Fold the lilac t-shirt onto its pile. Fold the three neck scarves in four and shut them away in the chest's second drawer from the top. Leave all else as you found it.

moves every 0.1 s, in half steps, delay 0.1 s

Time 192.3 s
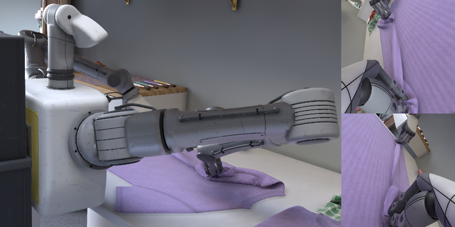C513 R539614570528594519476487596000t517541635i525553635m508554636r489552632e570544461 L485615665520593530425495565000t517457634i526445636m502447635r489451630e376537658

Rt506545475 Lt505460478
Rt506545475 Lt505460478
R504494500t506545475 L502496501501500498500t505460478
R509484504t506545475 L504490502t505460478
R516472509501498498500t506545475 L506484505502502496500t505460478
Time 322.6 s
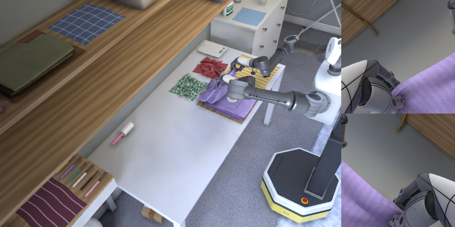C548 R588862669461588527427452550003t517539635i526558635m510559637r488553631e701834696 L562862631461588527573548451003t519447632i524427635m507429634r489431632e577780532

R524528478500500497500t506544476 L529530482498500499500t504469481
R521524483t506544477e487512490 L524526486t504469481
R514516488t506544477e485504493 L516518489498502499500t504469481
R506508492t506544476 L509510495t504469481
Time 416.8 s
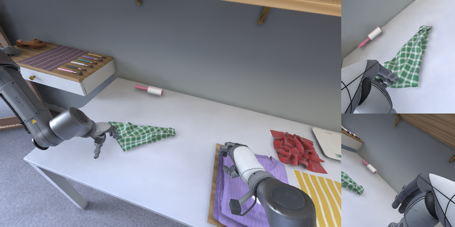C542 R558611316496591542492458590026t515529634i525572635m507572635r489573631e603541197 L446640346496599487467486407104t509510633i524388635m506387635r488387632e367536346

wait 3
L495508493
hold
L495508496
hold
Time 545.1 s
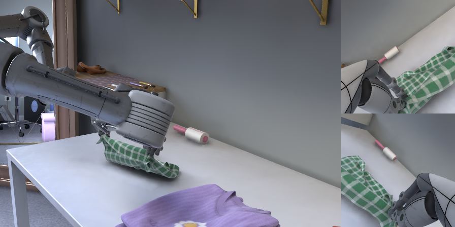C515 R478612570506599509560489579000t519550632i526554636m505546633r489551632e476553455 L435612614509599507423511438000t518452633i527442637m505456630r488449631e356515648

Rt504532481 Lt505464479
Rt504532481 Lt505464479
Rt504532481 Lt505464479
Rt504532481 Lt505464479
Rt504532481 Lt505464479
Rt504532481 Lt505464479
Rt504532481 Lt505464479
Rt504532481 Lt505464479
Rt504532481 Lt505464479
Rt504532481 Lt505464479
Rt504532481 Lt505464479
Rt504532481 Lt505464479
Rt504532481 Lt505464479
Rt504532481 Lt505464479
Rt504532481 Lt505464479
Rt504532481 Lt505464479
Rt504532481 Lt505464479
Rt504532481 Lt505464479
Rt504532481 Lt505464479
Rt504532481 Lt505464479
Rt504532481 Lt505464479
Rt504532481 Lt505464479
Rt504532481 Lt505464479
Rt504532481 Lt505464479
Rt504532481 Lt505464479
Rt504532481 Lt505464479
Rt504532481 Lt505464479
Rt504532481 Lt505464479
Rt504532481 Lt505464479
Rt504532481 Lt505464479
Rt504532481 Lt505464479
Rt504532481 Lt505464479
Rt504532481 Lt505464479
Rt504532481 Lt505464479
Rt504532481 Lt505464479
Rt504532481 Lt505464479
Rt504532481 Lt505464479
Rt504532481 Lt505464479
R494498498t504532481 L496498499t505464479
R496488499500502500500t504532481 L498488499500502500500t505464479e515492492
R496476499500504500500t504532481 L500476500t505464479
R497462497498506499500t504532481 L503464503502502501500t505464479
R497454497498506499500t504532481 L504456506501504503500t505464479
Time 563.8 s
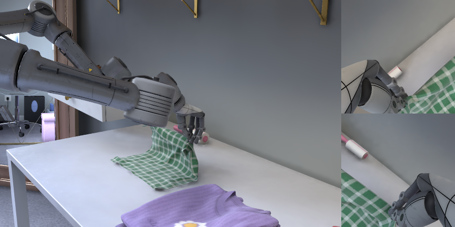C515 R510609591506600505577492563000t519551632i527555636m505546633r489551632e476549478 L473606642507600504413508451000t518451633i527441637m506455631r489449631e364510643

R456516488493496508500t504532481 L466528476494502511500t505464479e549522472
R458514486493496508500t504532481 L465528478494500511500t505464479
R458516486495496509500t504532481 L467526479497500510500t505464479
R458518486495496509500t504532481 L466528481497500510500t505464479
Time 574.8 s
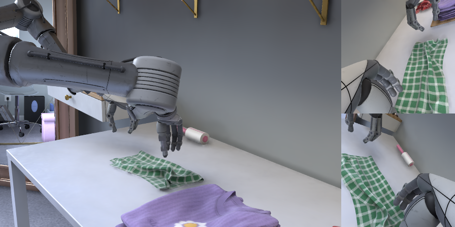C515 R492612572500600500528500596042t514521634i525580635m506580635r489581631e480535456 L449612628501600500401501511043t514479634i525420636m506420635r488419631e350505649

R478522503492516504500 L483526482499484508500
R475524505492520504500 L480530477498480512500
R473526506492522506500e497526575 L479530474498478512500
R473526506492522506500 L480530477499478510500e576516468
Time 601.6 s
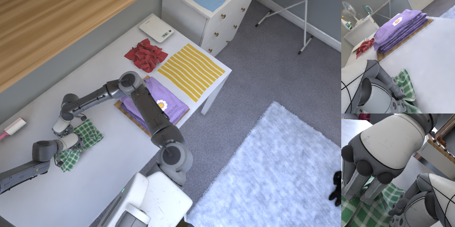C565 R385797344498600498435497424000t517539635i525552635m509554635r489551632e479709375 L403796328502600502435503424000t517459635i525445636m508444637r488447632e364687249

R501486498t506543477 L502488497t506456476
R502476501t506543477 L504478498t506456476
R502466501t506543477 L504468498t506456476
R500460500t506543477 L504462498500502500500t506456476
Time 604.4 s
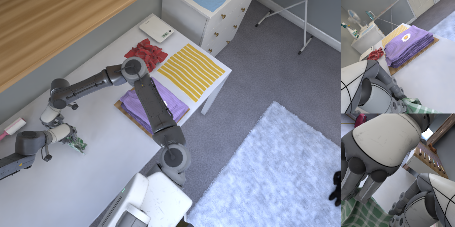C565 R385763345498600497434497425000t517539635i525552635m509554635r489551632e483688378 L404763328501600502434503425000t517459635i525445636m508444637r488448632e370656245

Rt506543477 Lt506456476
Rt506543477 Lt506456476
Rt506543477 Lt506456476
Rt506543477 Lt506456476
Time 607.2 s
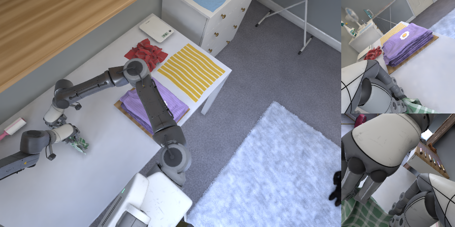C565 R386769347497600496434495425000t517539635i525552635m509554635r489551632e485692379 L406768330500600501434501425000t517459635i525445636m508444637r488448632e370659249

R513526517498500503500t506543477 L517528511t506456476
R514524518t506543477 L520526513499500502500t506456476
R516522519499500502500t506543477e508522503 L519526514499500502500t506456476
R516524519498500503500t506543477e512520503 L519526514496500502500t506456476
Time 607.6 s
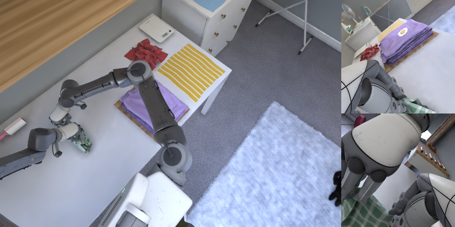C565 R389774350496600495434493425000t517539635i525552635m509554635r489551632e488697381 L409774334499600499434499425000t517459635i525445636m508444637r488448632e372664255

R516524519t506543477 L520526513t506456476
R516524519499500502500t506543477 L520526513499500502500t506456476
R514524518499500502500t506543477 L519526514499500502500t506456476
R514524518498500503500t506543477 L518524513t506456476
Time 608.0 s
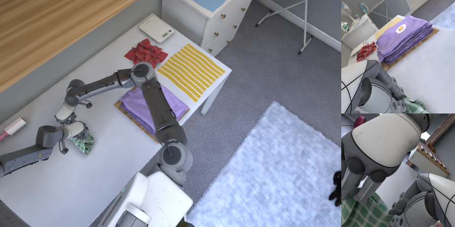C565 R393780354494600493434491426000t517539635i525552635m509554635r489551632e491700382 L412780337497600497434496425000t517459635i525445636m508444637r488448632e375667261

R516522519t506543477 L520524513496500502500t506456476
R518522521499500502500t506543477 L519524514t506456476
R518522521499500502500t506543477 L521524515498500503500t506456476
R516522519498500503500t506543477 L520524513498498503500t506456476
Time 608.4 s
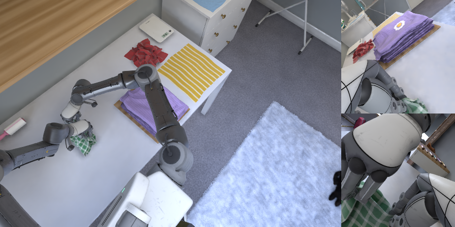C565 R396786358493599491434488426000t517539635i525552635m509554635r489551632e495705383 L416785341496600495434493425000t517459635i525445636m508444637r488448632e379671267

R514522518t506543477 L520524513496498502500t506456476
R516522519499500502500t506543477 L519526514496500502500t506456476
R516522519498500503500t506543477 L519524514t506456476
R516522519t506543477e508520498 L520524513498500503500t506456476
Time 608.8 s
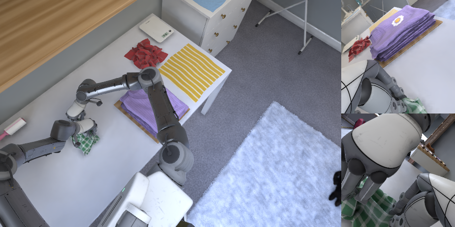C565 R400791362491599489434486426000t517539635i525552635m509554635r489551632e499710383 L419791345493599492434490426000t517459635i525445636m508444637r488448632e385674274

R516522519499500502500t506543477e504518498 L520524513t506456476
R516520519499500502500t506543477 L521522515498500503500t506456476
R516520519498500503500t506543477 L519524514496500502500t506456476
R518522521t506543477 L521522515496500502500t506456476
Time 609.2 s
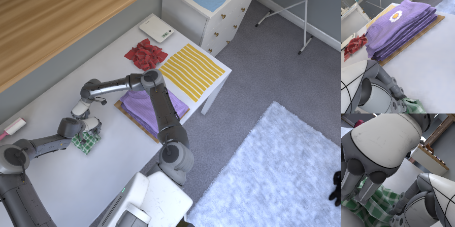C565 R403796366489599487435483426000t517539635i525552635m509554635r489551632e501714383 L423796349491599490434487426000t517459635i525445636m508444637r488448632e391678279

R518520521499500502500t506543477 L523522517t506456476
R520518522498500503500t506543477 L523520517498500503500t506456476
R520518522t506543477 L523520517497498505500t506456476
R518518523499500502500t506543477 L523518517495498504500t506456476
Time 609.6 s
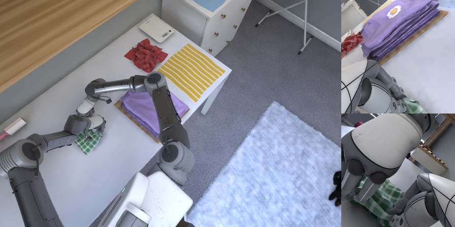C565 R407801370487598485435481427000t517539635i525552635m509554635r489551632e505719383 L426801354489599488435484426000t517459635i525445636m508444637r488448632e398682285

R520518522498500503500t506543477 L523518517496500502500t506456476
R518516521498500503500t506543477 L523518517498500503500t506456476
R515512517t506543477 L520516513t506456476e528526515
R510510514t506543477 L515512507499500502500t506456476e517528511
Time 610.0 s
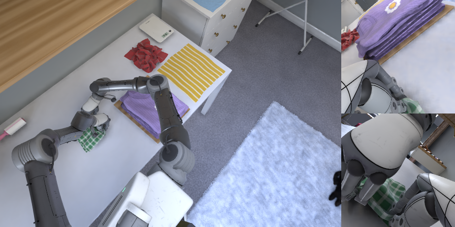C565 R411805375486598483435478427000t517539635i525552635m509554635r489551632e507723382 L431805358486598485435480426000t517459635i525444636m508444637r488448632e408685291

Rt506543477 L509506501t506456476
R502500501500500500500t506543477 Lt506456476
R502498501t506543477 Lt506456476
Rt506543477 Lt506456476
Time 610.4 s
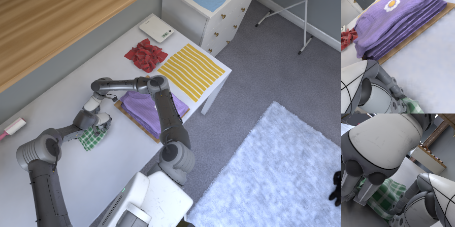C565 R412806376486597483435478427000t517539635i525552635m509554635r489551632e508724382 L432806359486598485435479426000t517459635i525444636m508444637r488448632e410687292

Rt506543477 Lt506456476
Rt505536483i495482491m497491495r500503500 Lt505463481i496519490m497512492r500498500
R502498501t501517493i498499498m498502498r500512501 L505500496t501484493i499503497m498500497r500492500
R502498504t499497499i499508499m499513500r500515501 L506498499t499505499i500489500m499489498r500488500
R505496503t498491500i500517501m499514500r500515500 L506498501t498512500i501486500m501487499r500485499e503512502
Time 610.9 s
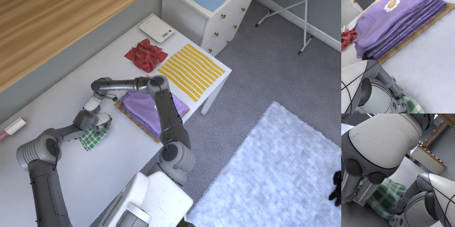C565 R412806376486597483435478427000t517540634i525554636m508555635r489555632e508724382 L432806359486598485435479427000t517457634i524442636m506442637r488445632e410687292

R506496501t498487501i501517500m498514501r500509499 L506498501t497515501i500487500m501488499r500489499e503512502
R506496501t499492501i501511500m499506501r500505499 L506496501t499509501i500494500m500495500e500512500
R505498503t500498500i500502499 L505496503t500502500i500500499e500514500
R505496503m500499500e494498499 L503496502i500501500e503514502
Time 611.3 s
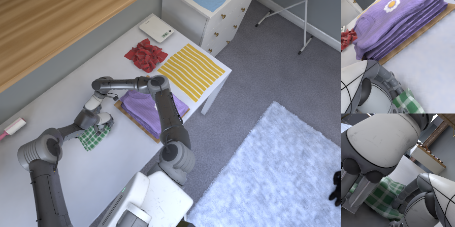C565 R413806378485597483435478427025t515530634i525572635m506572635r489570631e509724382 L433806360486598485435479427026t515470634i525428635m507428635r488430631e410688292

Ri500498500 L504496500i500501500m500501500e502510501
R503496499 L504498500e502512501
hold
hold
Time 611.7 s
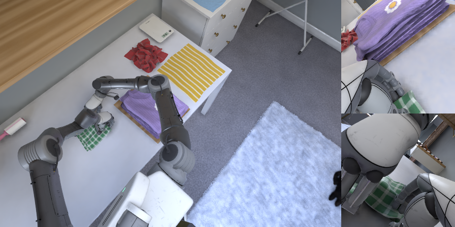C565 R414806378485597483435478427024t515530634i525570635m506571635r489571631e509723382 L434806361486598485436479426024t515469634i525429635m506429635r488429631e410689292

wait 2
L499496497
R499494497 L497494498
L497494498
hold
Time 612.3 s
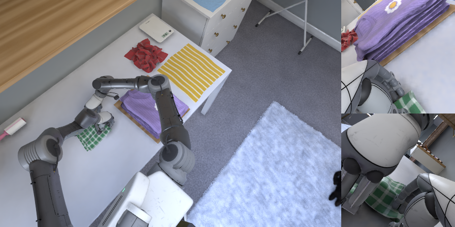C565 R414805378485597483435478427024t515530634i525570635m506571635r489571631e509723382 L434805361486598485435479426024t515469634i525429635m506429635r488429631e410689292

hold
R503486499 L504484500
R508472503 L506470501e498490499
R513458506502502501500 L506458494501498498500
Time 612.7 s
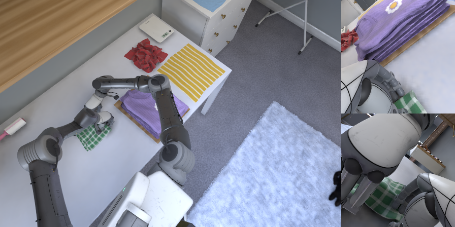C565 R414804379486597483435478427024t515530634i525570635m506571635r489571631e509723382 L434804362486598485435479427024t515469634i525429635m506430635r488429631e410688292

R514448508502506501500 L500452486504494498500
R515444510501514498500 L489456469506490494500
R517446511501520498500e534454514 L481460455507488493500
R515446510501522498500 L478462449509488494500
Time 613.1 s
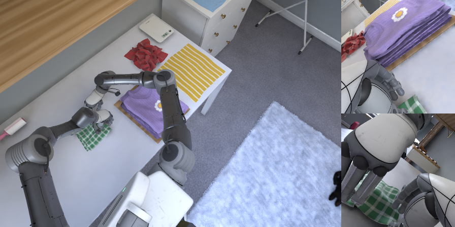C565 R417794381485598485431479431024t515530634i525570635m506571635r489571631e516715385 L434795359488598487438482423024t515469634i525429635m506430635r488429631e404680288

R515444510502522497500 L478462449509488494500
R515444510502522497500 L481464448509488494500
R517446511501524498500 L480464450509488494500
R518446509501524498500 L478464449507488493500
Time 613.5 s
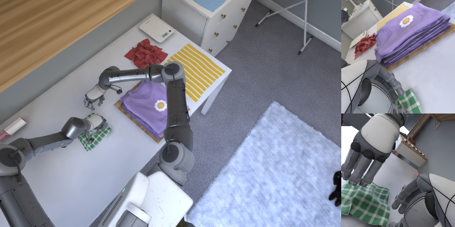C565 R420783384485598489420481443024t515530634i525570635m506571635r489571631e525703388 L429787348494600493445491417024t515469634i525429635m506430635r488429631e388673276

R518450509501524498500e527448503 L478464449507488493500
R519456507502524501500e526450500 L478464449509486494500
R521462508501526503500e534454495 L477464450509482494500
R526466507500528504500e532454494 L475464454509480496500
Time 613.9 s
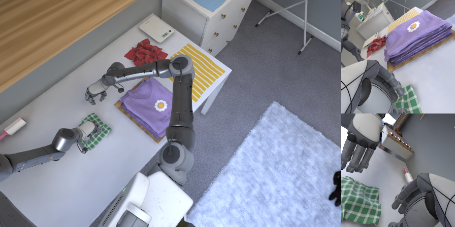C565 R424772387484598493410482459024t515530634i525570635m506571635r489571631e533691388 L424779338499600500454499411024t515469634i525429635m506430635r488429631e375671262

R526468507500528504500e530454493 L473466453508480498500
R524466508500528504500e524450491 L473464453508478498500
R525468506500528504500e530466490 L473464453507478497500
R522466502500526504500e550506491 L473464453507478497500
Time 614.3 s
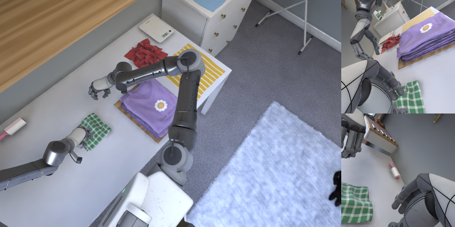C565 R430765390480598497404479479024t515530634i525570635m506571635r489571631e540680386 L419771328501600507469507405024t515469634i525429635m506430635r488429631e366669247

R523468500497526505500e559534492 L475464454508478498500
R526470504499528506500e553540491 L475464454508478498500
R525470506500528504500 L475466454508480498500
R520474505500524504500 L478472463506482499500
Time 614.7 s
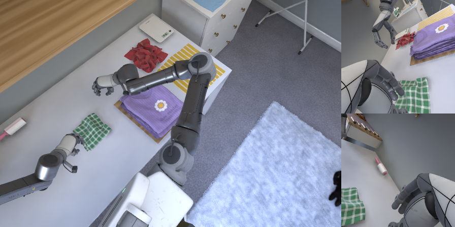C565 R435758391476597500403476500024t515530634i525570635m506571635r489571631e553683384 L413763318501599514486514402024t515469634i525429635m506430635r488429631e360666232

R512480503500516504500 L484480473504488498500
R507490504501508503500 L492490486503494499500
hold
hold
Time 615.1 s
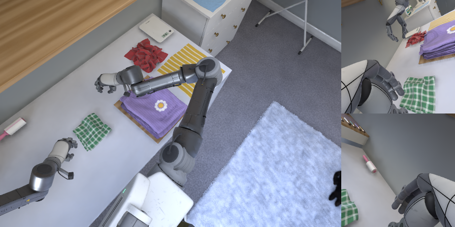C565 R438754393474597503404474512024t515530634i525570635m506571635r489571631e559686382 L409759313501598518496518402024t515469634i525429635m506430635r488429631e358666223

hold
R498502480499504497500t500498500i500503500m500502500r500503500 L491498488500494500500t500502500i500498500m500498500r500498500
R497504460499510497500t499494500i500506500m500506500r500506500 L482498477500486500500t499505500i500494500m500494500r500494500
R494508442499514497500t499491500i500509500m500509500r500509500 L473498467500480500500t499508500i500491500m500491500r500491500
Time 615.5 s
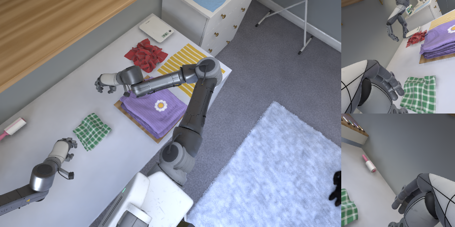C565 R437754392475597503404475513024t515530634i525571635m506571635r489572631e559687382 L408759312500598518498518402025t515470634i525429635m506429635r488429631e358666223

R492512429499516497500t498490500i500511500m500510500r500510500 L467498463500476500500t498510500i500490500m500490500r500490500
R491514424499518497500t499491500i500509500m500509500r500509500 L462500460500472500500t498510500i500491500m500491500r500490500
R491514424499518497500 L462500460500472500500m500494500
R489514423499516497500 L463500458500472500500e498498468
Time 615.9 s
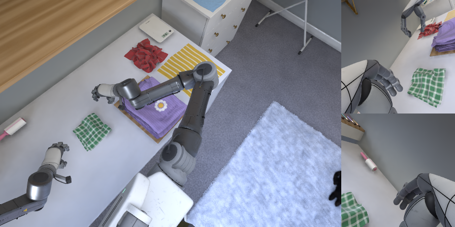C565 R436757378477597506406477525048t513519634i525583635m506583636r489584631e557696383 L401759305497598517516518403047t513481634i525417635m506417635r488417631e356667215

R490514421499516494500 L463500458499472502500e499496471
R491512424499518494500 L463498461499472502500e499500471
R492512426499518497500 L463498461500474500500e500498469
R494510437499514497500 L469500467500478500500e500500477
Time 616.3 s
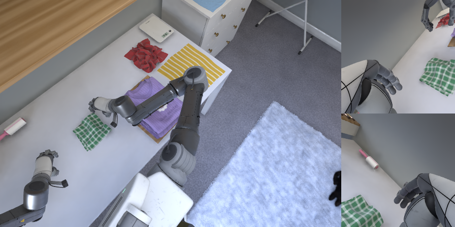C565 R434760361481598507410480538053t513516634i525585635m506586636r489586631e547708385 L393759296494598517536518408053t513484634i525415635m506414635r488414631e356667207

R495508452499510497500 L478498475499482502500e500502486
R491508454501506498500e452580487 L482498479499484502500e497502489
R491508454501506498500e460682442 L482500479499486502500e498494492
R498508461499510497500e461734396 L482500479500486500500e505478503
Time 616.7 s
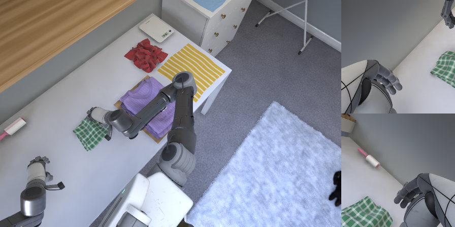C565 R432762350483598509413480546053t513516634i525585635m506586636r489586631e537721384 L386759290491598516549518415053t513484634i525415635m506414635r488414631e356667202

R504508472499512497500e462676399 L486498482500488500500e510466511
R503504483e474578446
Re489520484 L499498497
R500502500501500498500
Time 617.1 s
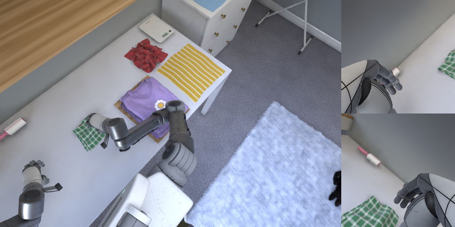C565 R432764343484598509416482552053t513516634i525585635m506586636r489586631e531756367 L383759287490598515556518419053t513484634i525415635m506414635r488414631e357663202

R502500501
hold
hold
hold
L503500499
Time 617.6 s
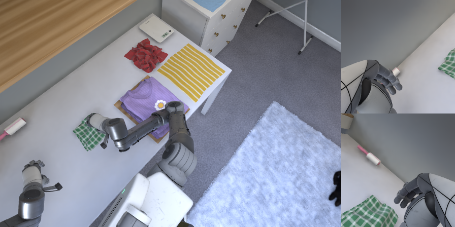C565 R432764343485598509416483552053t513516634i525585635m506586636r489586631e530756366 L383759287490598515556518419053t513484634i525415635m506414635r488414631e357663202

R503500499
L503498499
hold
hold
hold
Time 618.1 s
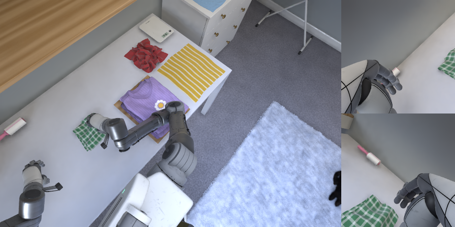C565 R432764344485598509416482551053t513516634i525585635m506586636r489586631e530756366 L383759287490598515556518419053t513484634i525415635m506414635r488414631e357663202

B500498500
B500494500
B499489500
B498484500
B497479500
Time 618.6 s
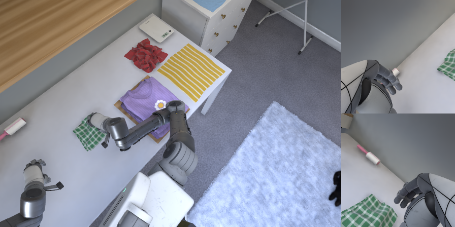C565 R433764345485598509416483551053t513516634i525585635m506586636r489586631e532756368 L385759288490598515556518419053t513484634i525415635m506414635r488414631e359663204

B497474500
B497469500
B496464500
B496460500
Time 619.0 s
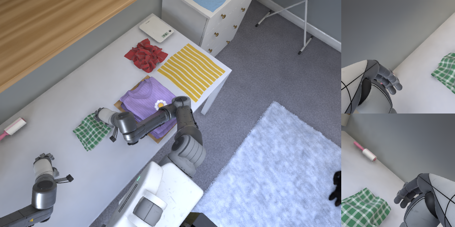C565 R442764353485598509416483551053t513516634i525585635m506586636r489586631e541756376 L393759296490598515556518419053t513484634i525415635m506414635r488414631e367663212

B495456501
B494452501
B494447500
B494444500
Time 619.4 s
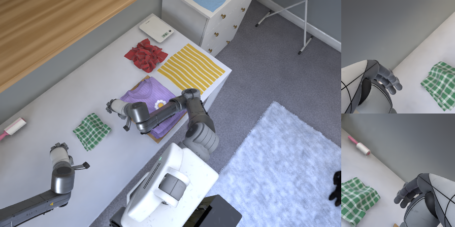C565 R456764366485598509416483551053t513516634i525585635m506586636r489586631e555756389 L407759309490598515556518419053t513484634i525415635m506414635r488414631e382663225

B494441500
B493438500
B493435500
B493433500
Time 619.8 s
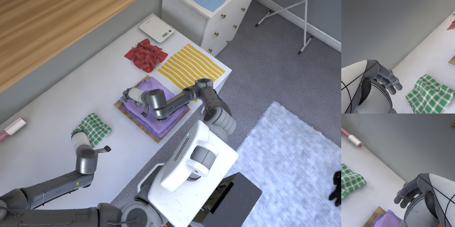C565 R475764384485598509416483551053t513516634i525585635m506586636r489586631e574756407 L426759327490598515556518419053t513484634i525415635m506414635r488414631e401663243

B492431501
B492430501
B492429500
B491427500
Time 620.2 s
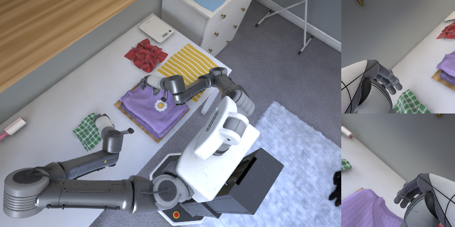C565 R497764405485598509416482551053t513516634i525585635m506586636r489586631e595756428 L448759348490598515556518419053t513484634i525415635m506414635r488414631e423663263

B489427500
B488428500
B487428499
B488429499
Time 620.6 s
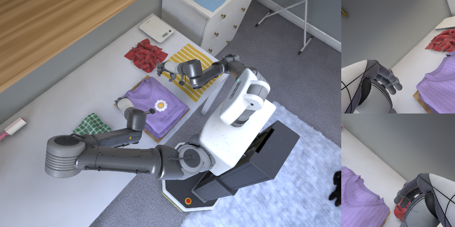C565 R519764429485599508416483551053t513516634i525585635m506586636r489586631e619757451 L471759372490599514556517419053t513484634i525415635m506414635r488414631e446663285

B490430500
B493430501
B495432501
B496434501
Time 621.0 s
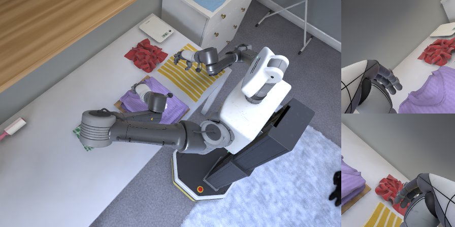C565 R544767452488599510417485554053t513516634i525585635m506586636r489586631e645757470 L489759393486598515558520421053t513484634i525415635m506414635r488414631e470663304

L558500482 B496436501
L560498488e503488533 B496439501
L565494494502510489500e505482538 B496443500
R506474464e480498502 L566490496504512490500e505484534 B496446500
